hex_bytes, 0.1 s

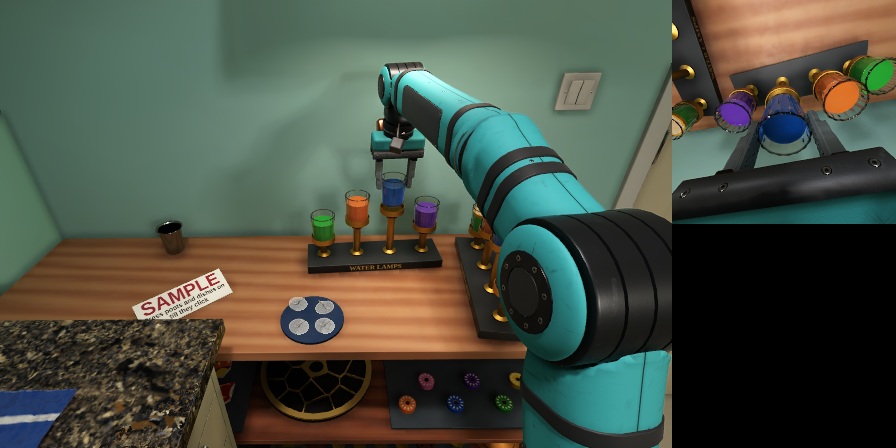R 129 387 807, 0 100 9, -100 0 -5, 59. Base. Camera 609, -1 53 85, 100 2 0

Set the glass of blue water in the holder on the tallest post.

803801837800800800820800800800
